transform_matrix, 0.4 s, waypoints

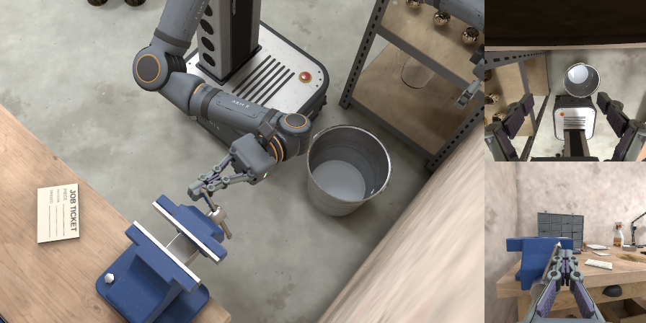R 379 -620 974, -18 -95 25, -98 19 0, 0. L 623 75 715, 0 0 -100, 0 -100 0, 106. Camera 631 -816 1795, -26 32 -91, 75 66 2
right matrix: 0.047 -0.983 -0.180 0.379 0.249 0.186 -0.951 -0.620 0.967 0.000 0.253 0.974; gripper: 0.000
left matrix: 1.000 0.000 -0.002 0.623 0.000 -1.000 0.003 0.075 -0.002 -0.003 -1.000 0.715; gripper: 0.106

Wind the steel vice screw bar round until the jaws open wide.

right matrix: 0.051 -0.982 -0.179 0.478 0.254 0.187 -0.949 -0.618 0.966 0.003 0.259 0.953
left matrix: 1.000 0.000 -0.001 0.623 0.000 -1.000 0.001 0.075 -0.001 -0.001 -1.000 0.714
